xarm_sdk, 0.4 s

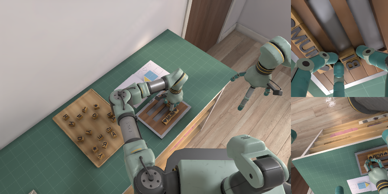R 423 -181 306, 0 0 -100, 0 100 0, 142, tips 0 -82 147, 71 41 147, -71 41 147. L 518 91 31, -2 0 -100, 65 76 -1, 26, tips 0 39 146, 11 -6 146, -9 -6 147. Base. Camera -81 235 1046, 54 0 -84, 1 -100 1
right.set_servo_cartesian([423.2, -181.2, 306.4, 179.9, -0.2, 179.9])
right.set_gripper_position(850)
right.move_thumb(0.0, -81.8, 146.7)
right.move_index(70.7, 40.7, 146.7)
right.move_middle(-70.8, 40.7, 146.7)
left.set_servo_cartesian([518.5, 91.2, 31.3, -179.3, -0.9, 139.2])
left.set_gripper_position(153)
left.move_thumb(0.0, 39.2, 146.4)
left.move_index(10.7, -5.8, 146.4)
left.move_middle(-8.8, -6.5, 146.9)
base.move(0.0, 0.0, 0.0)

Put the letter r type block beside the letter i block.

right.set_servo_cartesian([423.2, -181.0, 306.5, 179.9, -0.1, 179.9])
left.set_servo_cartesian([518.4, 91.6, 49.7, -179.3, -0.9, 139.2])
left.set_gripper_position(146)
left.move_thumb(0.0, 38.3, 146.4)
left.move_index(10.2, -5.8, 146.2)
left.move_middle(-8.5, -6.4, 146.9)
